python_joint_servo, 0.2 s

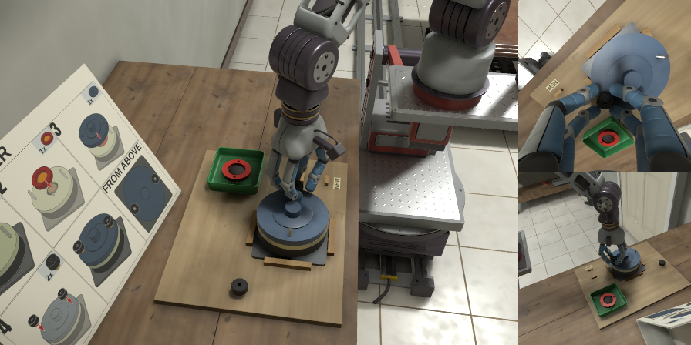R joints 36 30 106 0 45 1, 735 -318 89, 0 1 -100, 79 -61 0, 14, tips 19 -15 147, 18 15 146, -18 14 147, -18 -14 147. Torso joints 351. Base. Camera 1399 -283 720, -73 -11 -67, -15 99 0
arm.servo_j([0.636, 0.519, 1.843, 0.006, 0.782, 0.018])
arm.gripper.move(0.014)
arm.move_thumb(0.019, -0.015, 0.147)
arm.move_index(0.018, 0.015, 0.146)
arm.move_middle(-0.018, 0.014, 0.147)
arm.move_ring(-0.018, -0.014, 0.147)
torso.move(0.351)
base.move(0.000, 0.000, 0.000)

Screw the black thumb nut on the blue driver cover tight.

arm.servo_j([0.635, 0.520, 1.841, 0.002, 0.786, -0.509])
arm.move_index(0.018, 0.016, 0.146)
arm.move_middle(-0.018, 0.015, 0.147)
arm.move_ring(-0.018, -0.015, 0.147)
